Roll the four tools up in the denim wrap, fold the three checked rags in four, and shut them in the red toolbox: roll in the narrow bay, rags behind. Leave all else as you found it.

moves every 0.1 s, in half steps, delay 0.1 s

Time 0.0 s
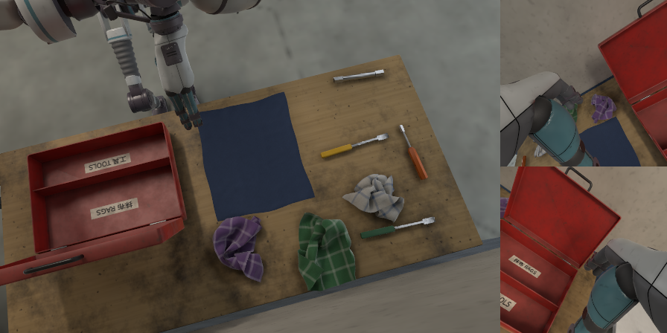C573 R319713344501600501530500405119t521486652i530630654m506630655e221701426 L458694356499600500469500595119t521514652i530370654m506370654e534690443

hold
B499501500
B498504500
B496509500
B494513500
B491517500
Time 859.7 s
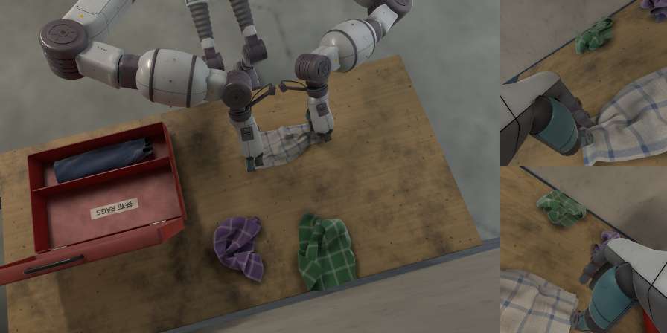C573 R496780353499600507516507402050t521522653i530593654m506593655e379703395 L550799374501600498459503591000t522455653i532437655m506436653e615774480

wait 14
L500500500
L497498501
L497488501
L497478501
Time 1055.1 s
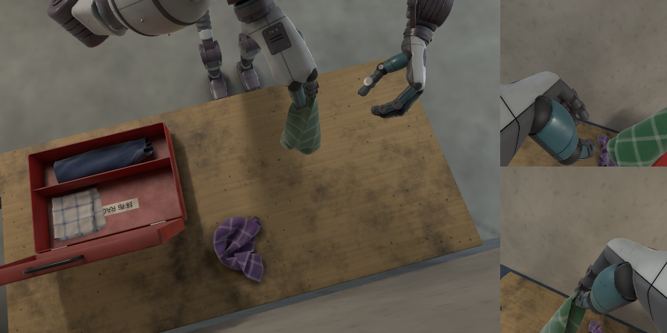C573 R524654338529596495530486405000t521552654i530565656m506562653e406668395 L571707358422547459454500589035t522470653i530414654m506414654e631707512

hold
hold
hold
hold
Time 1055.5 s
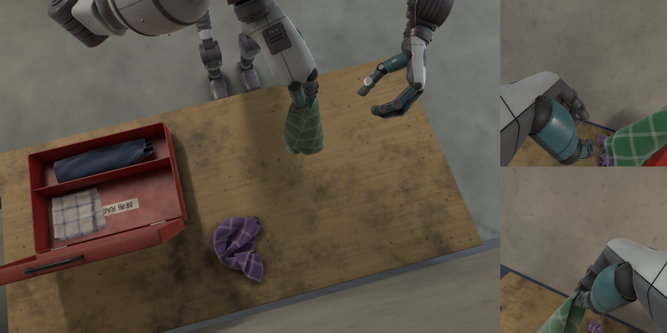C573 R524654338529596495530486405000t521552654i530565656m506562653e406668395 L571707358422547459454500589035t522470653i530414654m506414654e631707512

hold
hold
hold
hold
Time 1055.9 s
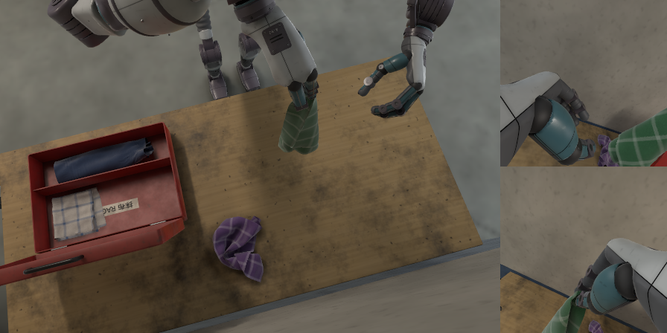C573 R524654338529596495530486405000t521552654i530565656m506562653e406668395 L571707358422547459454500589035t522470653i530414654m506414654e631707512

hold
hold
hold
hold
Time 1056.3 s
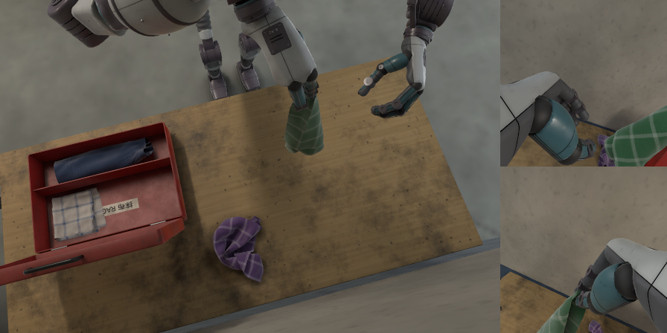C573 R524654338529596495530486405000t521552654i530565656m506562653e406668395 L571707358422547459454500589035t522470653i530414654m506414654e631707512

hold
hold
hold
hold
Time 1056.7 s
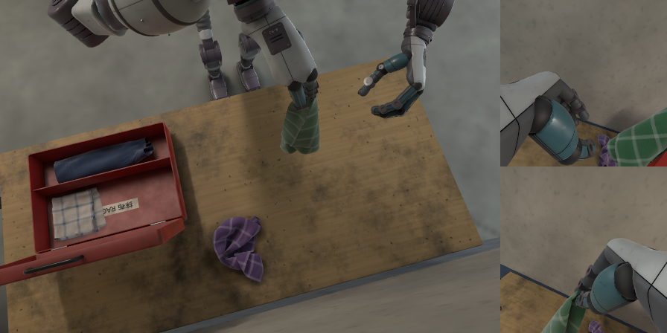C573 R524654338529596495530486405000t521552654i530565656m506562653e406668395 L571707358422547459454500589035t522470653i530414654m506414654e631707512

hold
hold
hold
hold
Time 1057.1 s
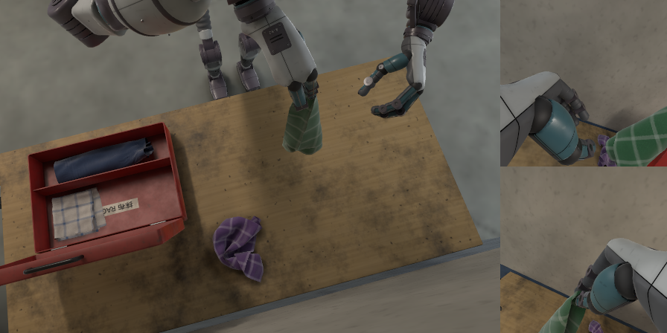C573 R524654338529596495530486405000t521552654i530565656m506562653e406668395 L571707358422547459454500589035t522470653i530414654m506414654e631707512

hold
hold
hold
hold
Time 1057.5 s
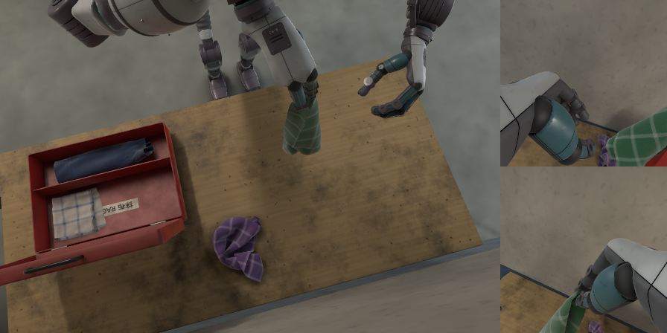C573 R524654338529596495530486405000t521552654i530565656m506562653e406668395 L571707358422547459454500589035t522470653i530414654m506414654e631707512

hold
hold
hold
hold
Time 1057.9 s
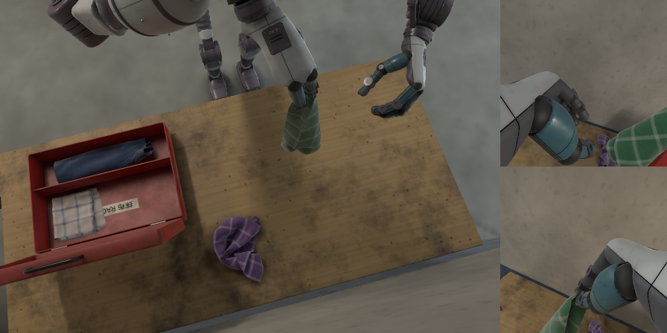C573 R524654338529596495530486405000t521552654i530565656m506562653e406668395 L571707358422547459454500589035t522470653i530414654m506414654e631707512

hold
hold
hold
hold
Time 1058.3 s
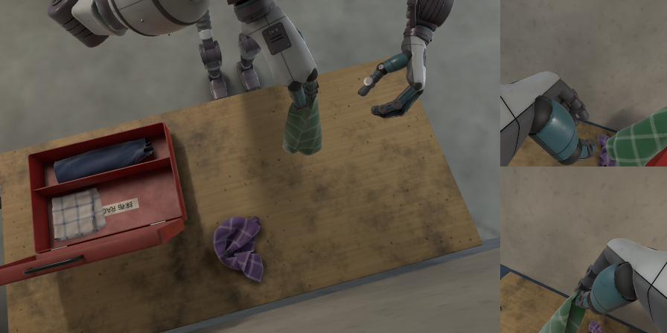C573 R524654338529596495530486405000t521552654i530565656m506562653e406668395 L571707358422547459454500589035t522470653i530414654m506414654e631707512

hold
hold
hold
hold
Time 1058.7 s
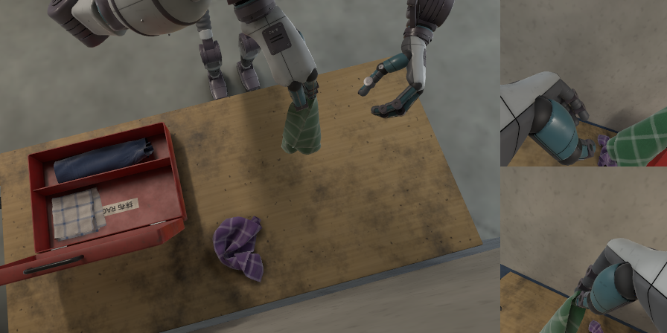C573 R524654338529596495530486405000t521552654i530565656m506562653e406668395 L571707358422547459454500589035t522470653i530414654m506414654e631707512

hold
hold
hold
hold
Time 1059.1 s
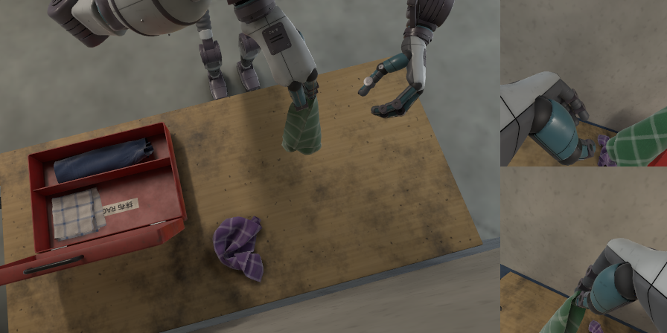C573 R524654338529596495530486405000t521552654i530565656m506562653e406668395 L571707358422547459454500589035t522470653i530414654m506414654e631707512

hold
hold
hold
hold
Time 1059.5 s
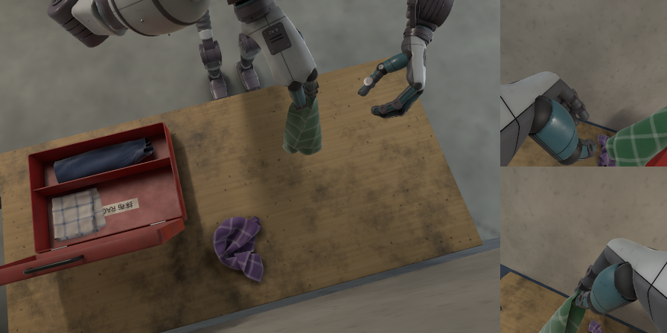C573 R524654338529596495530486405000t521552654i530565656m506562653e406668395 L571707358422547459454500589035t522470653i530414654m506414654e631707512

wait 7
R519500440
R530502400
R510504471e514498500
R476502588e438506501
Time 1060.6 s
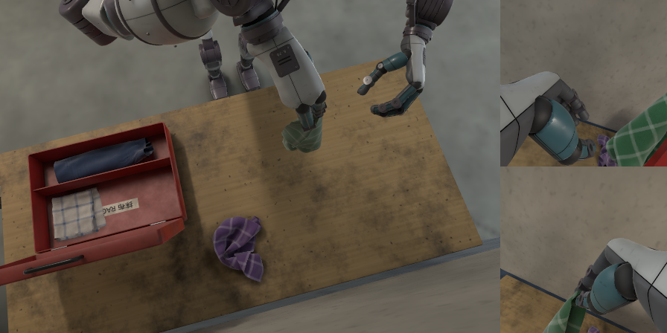C573 R528654326529596496530487405000t521552654i530565656m506562653e413667395 L571707358422547459454500589035t522470653i530414654m506414654e631707512

R446494662e403510503
R454494619
R498494492
R543506374503498502500e569490494
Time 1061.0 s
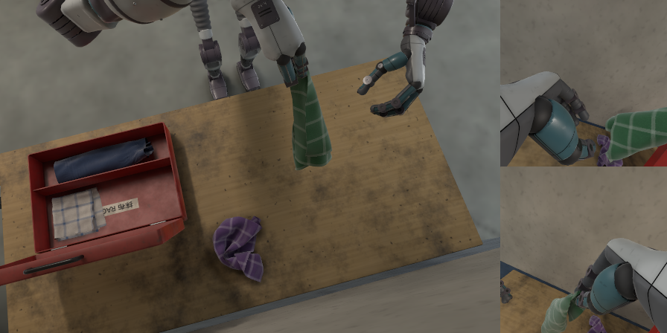C573 R520653349530595494529485406000t521552654i530565656m506562653e400669395 L570706359422547459454500589035t522470653i530414654m506414654e631707512

R562514329e599482498 Le500496500
R528508427e539490500
R479500566e457512499
R440484660e407516501 L490486510
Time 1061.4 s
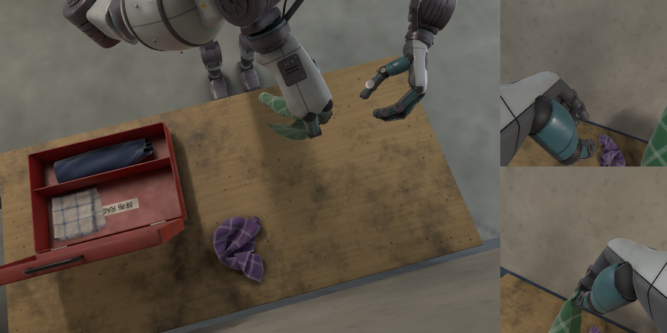C573 R529656328528596497531488405000t521552654i530565656m506562653e414667395 L573709357422547459454499589035t522470653i530414654m506414654e631706513

R444486641e423506505
R491500516
R542508386
R567516322e603486496
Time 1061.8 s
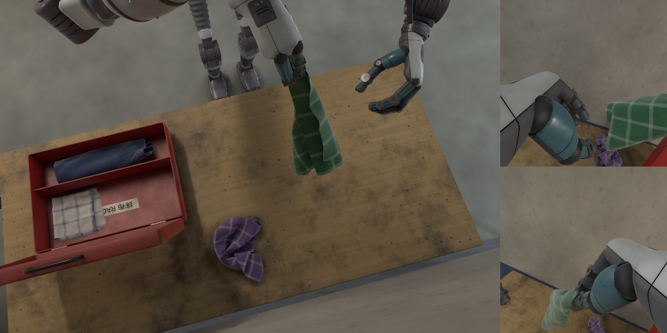C573 R520652345530595494530485406000t521552654i530565656m506562653e401669395 L570705360422547459454501589035t522470653i530414654m506414654e631706513

R538512402
R487498544
R444488648e412516500
R440486658e413506506
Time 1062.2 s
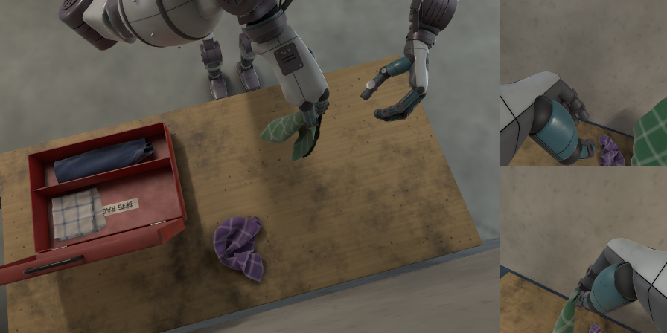C573 R527655335528596496530487406000t521552654i530565656m506562653e411668394 L573708357421547459454499589035t522470653i530414654m506414654e631706513

R483496546
R530506428
R540514404
R521510452
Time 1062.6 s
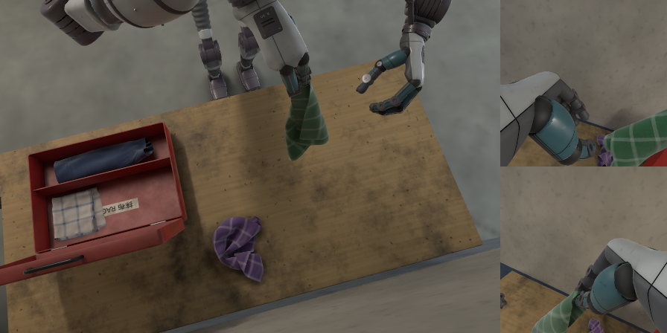C573 R524655339529596496530487406000t521552654i530565656m506562653e406669395 L572707358422547459453500589035t522470653i530414654m506414654e631706513

hold
hold
hold
hold
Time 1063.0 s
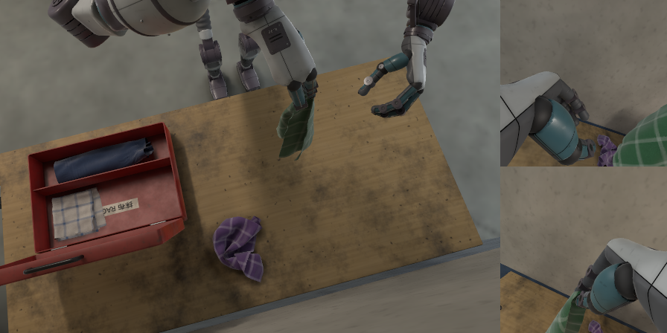C573 R523653339529596495530486406000t521552654i530565656m506562653e406668395 L571706359422547459454500589035t522470653i530414654m506414654e631706512

hold
hold
hold
hold
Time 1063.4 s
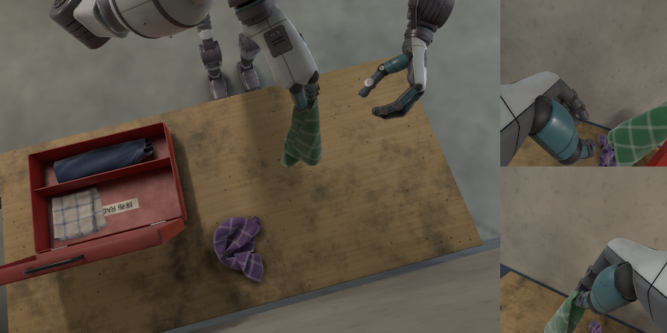C573 R525655337529596496530487406000t521552654i530565656m506562653e407669395 L572708358422547459454500589035t522470653i530414654m506414654e631706513

hold
hold
hold
hold
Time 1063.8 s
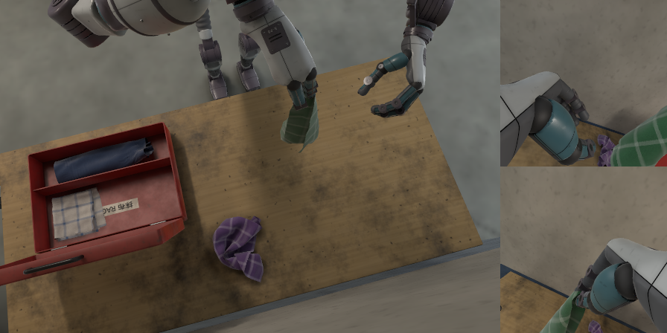C573 R524654338529596495530486406000t521552654i530565656m506562653e407668395 L571707358422547459454500589035t522470653i530414654m506414654e631706513

hold
hold
hold
hold
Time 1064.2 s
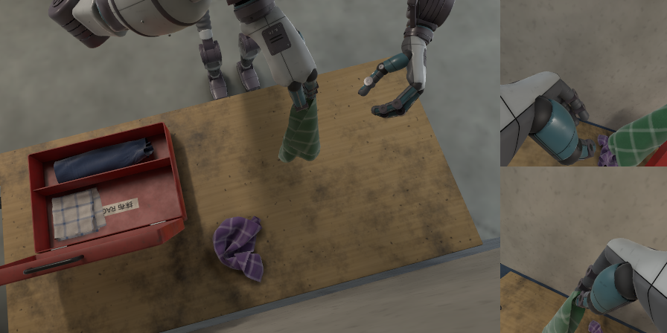C573 R524654338529596495530486406000t521552654i530565656m506562653e407669395 L571707358422547459454500589035t522470653i530414654m506414654e631706513

hold
hold
hold
hold
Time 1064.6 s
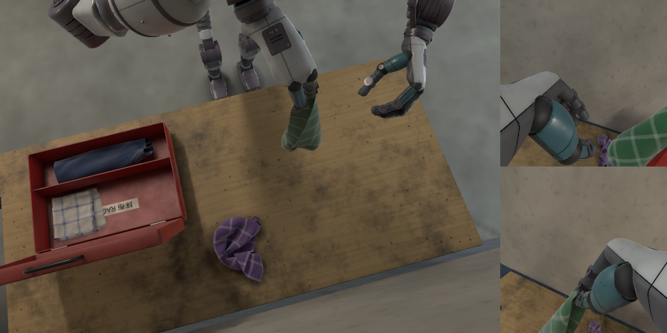C573 R524654338529596495530486406000t521552654i530565656m506562653e407669395 L572707358422547459454500589035t522470653i530414654m506414654e631706513

hold
hold
hold
hold
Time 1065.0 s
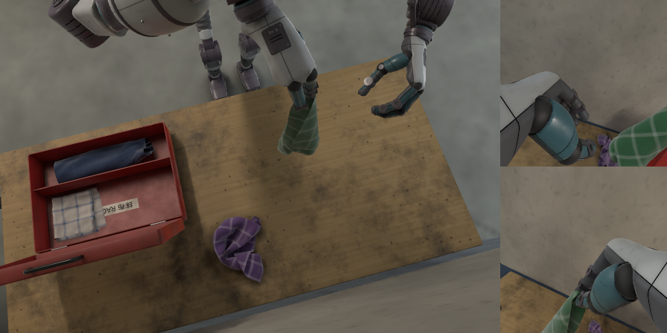C573 R524654338529596495530486406000t521552654i530565656m506562653e407669395 L571707358422547459454500589035t522470653i530414654m506414654e631706513

hold
hold
hold
hold
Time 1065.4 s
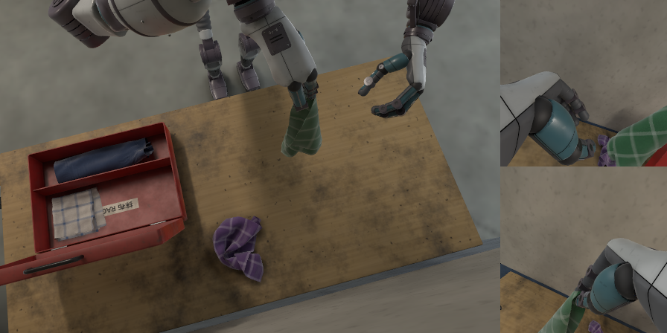C573 R524654338529596495530486406000t521552654i530565656m506562653e407669395 L571707358422547459454500589035t522470653i530414654m506414654e631706513

hold
hold
hold
hold
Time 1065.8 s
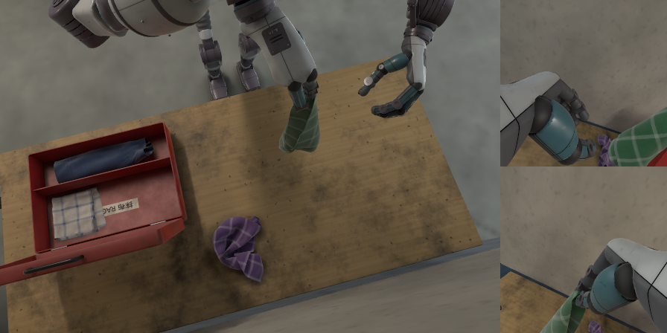C573 R524654338529596495530486406000t521552654i530565656m506562653e407669395 L571707358422547459454500589035t522470653i530414654m506414654e631706513

hold
hold
hold
hold
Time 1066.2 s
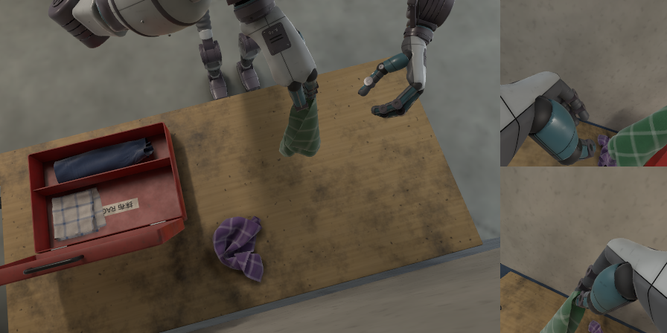C573 R524654338529596495530486406000t521552654i530565656m506562653e407669395 L571707358422547459454500589035t522470653i530414654m506414654e631706513

hold
hold
hold
hold
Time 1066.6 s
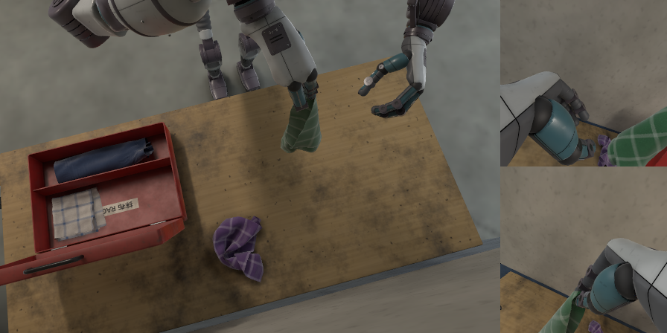C573 R524654338529596495530486406000t521552654i530565656m506562653e407669395 L571707358422547459454500589035t522470653i530414654m506414654e631706513

hold
hold
hold
hold
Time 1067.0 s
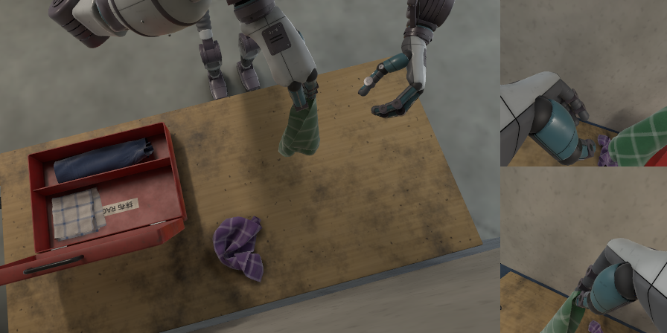C573 R524654338529596495530486406000t521552654i530565656m506562653e407669395 L571707358422547459454500589035t522470653i530414654m506414654e631706513

hold
hold
hold
hold
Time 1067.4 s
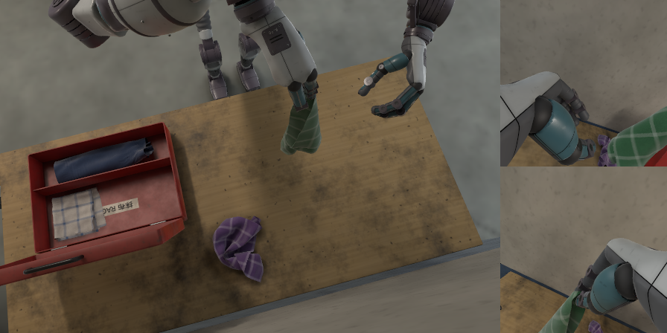C573 R524654338529596495530486406000t521552654i530565656m506562653e407669395 L571707358422547459454500589035t522470653i530414654m506414654e631706513

hold
hold
hold
hold
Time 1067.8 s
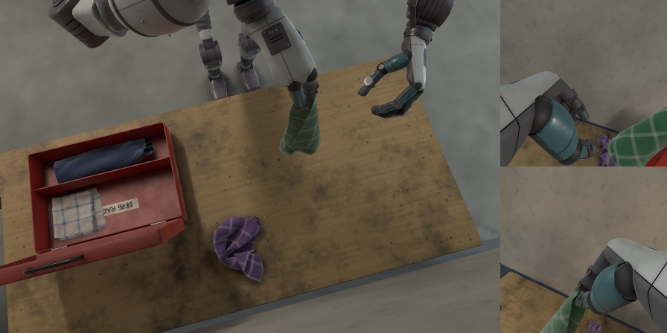C573 R524654338529596495530486406000t521552654i530565656m506562653e407669395 L571707358422547459454500589035t522470653i530414654m506414654e631706513

hold
hold
R500500500500502500500 L499500502
R503498499500506500500 L496500502500498500500
R504498498502512501500 L493502503500496500500
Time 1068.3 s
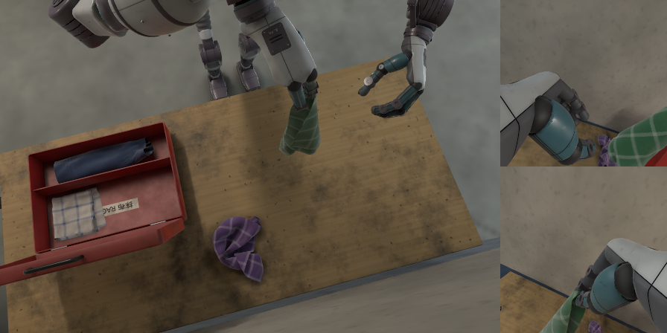C573 R524654338529596495530486405000t521552654i530565656m506562653e407668395 L571707358422547459454500589035t522470653i530414654m506414654e631706513

R504496498501516503500 L492502504500494500500
R505496496501520503500 L491504506500494500500
R507496497501524503500 L487504505500492500500
R507496497501526503500e523476506 L485504507500492500500
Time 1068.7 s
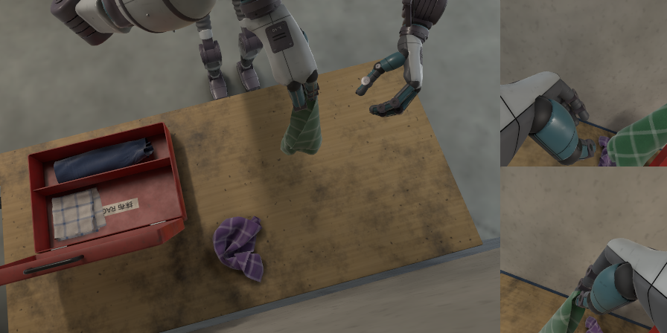C573 R525654337527596493520487403000t521552654i530565656m506562653e409666395 L570707359423547456451500587035t522470653i530414654m506414654e631706514

R508496496501526503500 L485504507500492500500
R506496495501524503500 L487504508500492500500
R507496497501524503500 L485502507500492500500
R507496497501526503500t504533485 L488504506500492500500
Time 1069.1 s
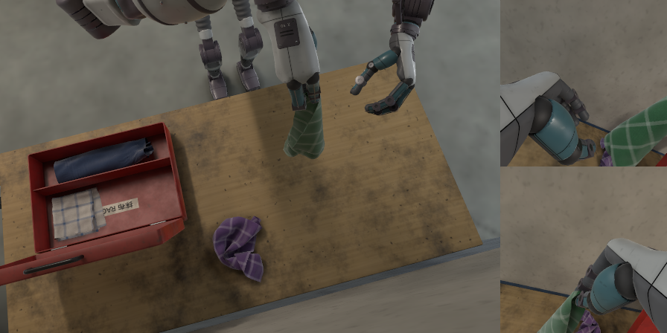C573 R526653336524596489502488401000t521552654i530565656m506562653e415662396 L567708360426547452446500584035t522470653i530414654m506414654e631706514

R508496496501526503500 L487504505500492500500
R508496496502524504500 L487504505500492500500
R506496495502524504500e534472511 L485502507500492500500
R508496496501524503500e536474511 L485502507500492500500
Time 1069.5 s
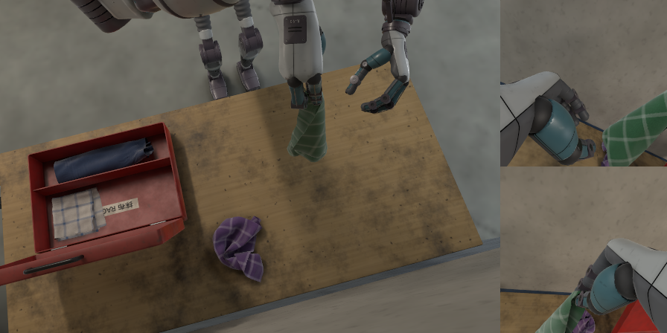C573 R527652335521597486485489402000t521552654i530565656m506561653e422658397 L565709361429547448441500581035t522470653i530414654m506414654e631707515

R507496497501526503500 L484502506500490500500
R507496497501526503500 L481504504500490500500e497504493
R508496496502526504500e536470515 L480504501500490500500e498506489
R508496496503524502500e534460521 L478504500500488500500e494508484
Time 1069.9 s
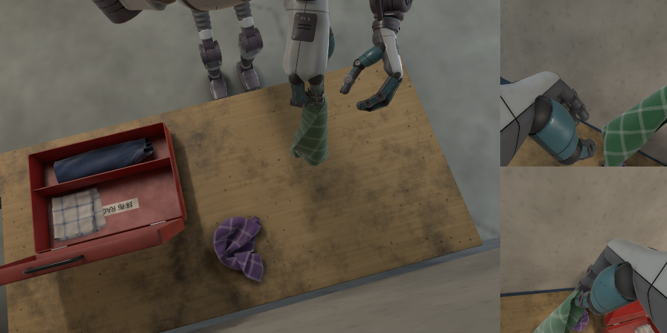C573 R528651334517597484468490406000t521552654i530565656m506561653e429654399 L562710362433547443435500576035t522470653i530414654m506414654e631709514

R506496495503524502500e533456523 L477504501500488500500e496512485
R506494495502524501500e535458524 L474502502500488500500e494510481
R506494495502526501500e539458527 L476502500500488500500
R506496495502526501500e542464527 L476506500500488500500
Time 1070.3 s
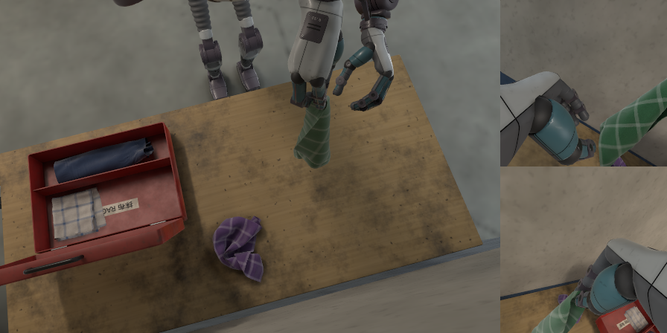C573 R530651333512598483450491414000t522552654i530565656m506561653e438644405 L557710362438547437428500570035t522470653i530414654m506414654e629711510

R506496495502524501500e547474523 L478504500500486500500
R506496495503524502500 L478504500500486500500
R508498496503524502500 L474502499500488500500
R508494496502526501500 L477502499500488500500
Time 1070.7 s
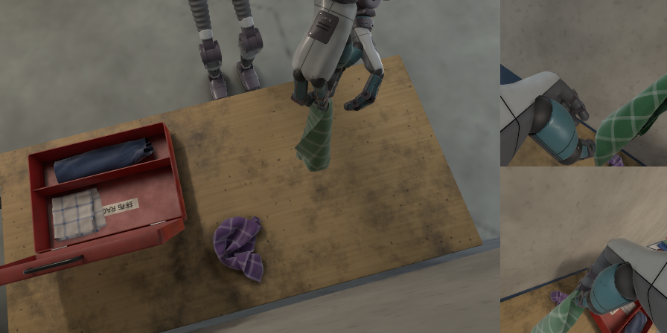C573 R531650332509598484438493422000t522552654i530565656m506561653e446640409 L553711362444547432423500564035t522470653i530414654m506414654e628713506

R506496495501524503500 L476504500500488500500
R506496495502522504500 L478504500500488500500
R505498496501520503500 L481504499500490500500
R504498498502514501500 L487502501500494500500
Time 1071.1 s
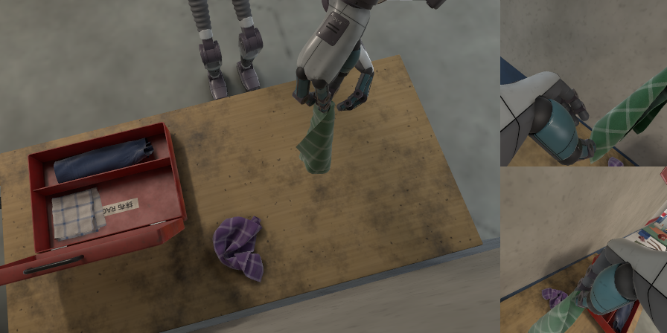C573 R532649331505599485426493434000t522552654i530565656m506560653e458640414 L549712361450547427418500557035t522470653i530414654m506414654e625716500

R501500498500510500500 L492502502500496500500
hold
hold
hold
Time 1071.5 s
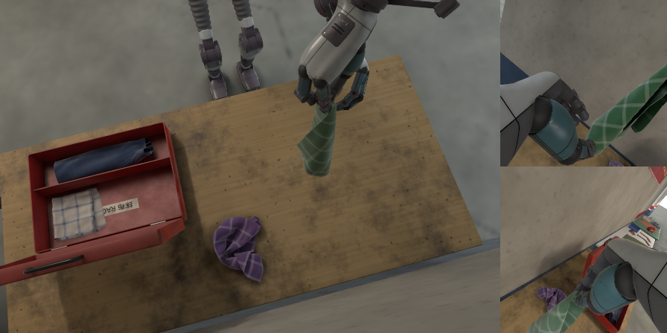C573 R532649330503599485421493440000t522552654i530565656m506560653e465640417 L547712361452547426416500554035t522470653i530414654m506414654e624717498

hold
hold
hold
hold
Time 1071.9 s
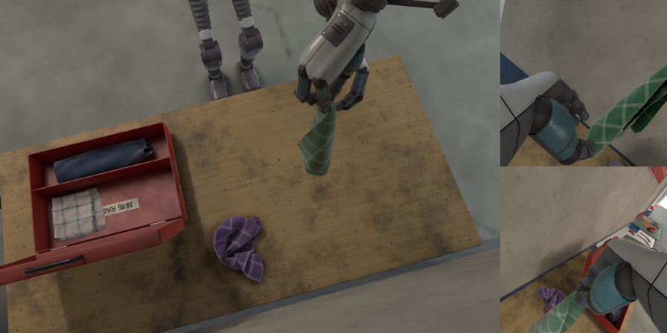C573 R532649330503599484421493440000t522552654i530565656m506560653e465640417 L547712361452547426416500554035t522470653i530414654m506414654e624717498

hold
hold
hold
hold
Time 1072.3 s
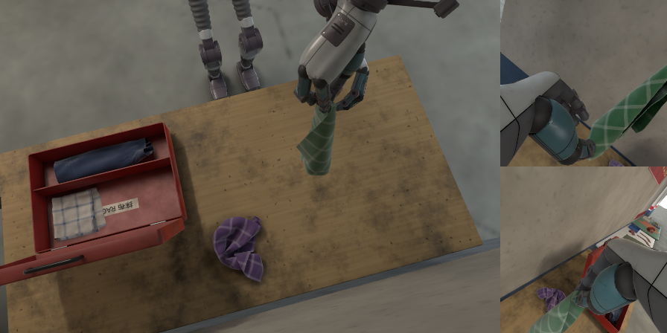C573 R532649330503599484421493439000t522552654i530565656m506560653e465640417 L547712361452547426416500554035t522470653i530414654m506414654e624717498

hold
hold
hold
hold
hold
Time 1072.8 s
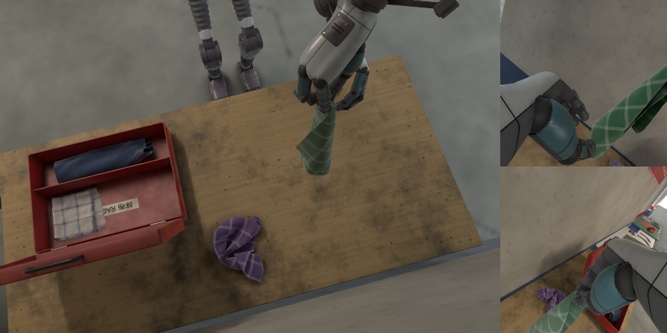C573 R532649330503599484421493439000t522552654i530565656m506560653e465640417 L547712361452547426416500554035t522470653i530414654m506414654e624717498

hold
hold
hold
hold
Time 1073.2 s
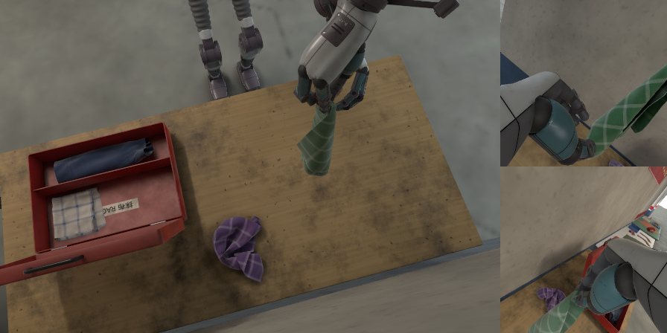C573 R532649330503599484421493439000t522552654i530565656m506560653e465640417 L547712361452547426416500554035t522470653i530414654m506414654e624717498

hold
hold
hold
hold
R503500499 L499500497500498500500
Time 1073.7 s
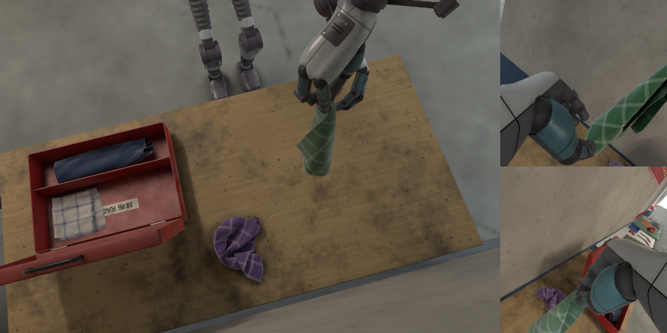C573 R532649330503599484421493439000t522552654i530565656m506560653e465640417 L547712361452547426416500554035t522470653i530414654m506414654e624717498

R506500502 L499500494497496501500
R514500505 L500502490494492501500e494504488
R520500506 L502504487493488503500
R524500507 L501502484491484503500
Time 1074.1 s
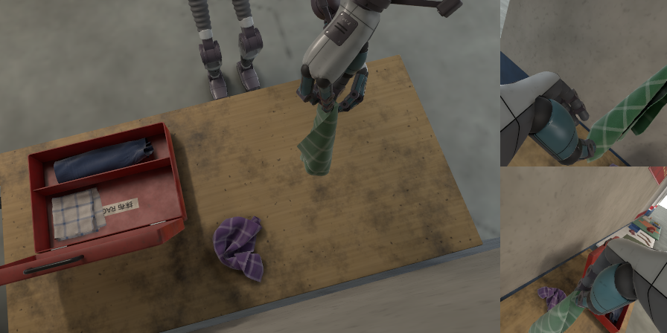C573 R534649331503599485421493439000t522552654i530565656m506560653e466640417 L547712360455545423414501551035t522470653i530414654m506414654e623718497

R526500508 L501504484489482505500
R528500509 L499502480489482505500
R528498509 L500504478489482505500
R529500508 L499502480489482505500
